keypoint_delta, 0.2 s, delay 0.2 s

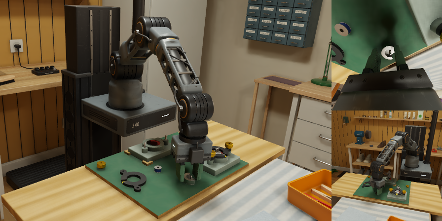R 90 449 773, 0 100 0, 96 0 27, 36. Base. Camera 482, 2 33 94, 100 -6 0

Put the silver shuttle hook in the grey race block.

R500500500515500504486500496 B500500500
